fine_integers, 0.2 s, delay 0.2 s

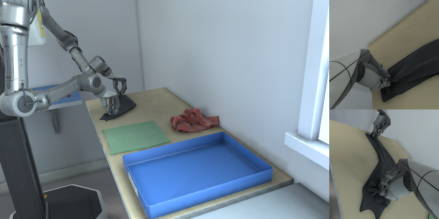R 374 -89 23, 3 2 -100, 81 59 4, 0, tips 17 42 135, 24 55 136, 6 52 136, -11 52 132. L 494 175 28, 1 0 -100, -100 -4 -1, 0, tips 17 -40 136, 26 -51 135, 6 -52 135, -11 -51 132. Base. Camera 153 -1498 571, 32 87 -37, 93 -37 -6
37444,-8883,2264,14121,27872,515,0,1716,4243,13460,2423,5545,13579,551,5186,13576,-1105,5151,13156,49424,17529,2824,-22625,21687,-175,0,1672,-4027,13550,2606,-5145,13472,580,-5203,13514,-1108,-5138,13162,0,0,0

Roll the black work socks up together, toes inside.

37461,-8899,2237,14117,27871,513,4110,1326,2086,13392,2478,8064,13499,664,7936,13543,-1109,8093,13203,49457,17528,2805,-22625,21681,-175,4793,1313,-1675,13427,2495,-8299,13597,630,-8351,13528,-1129,-8349,13164,17,13,-4
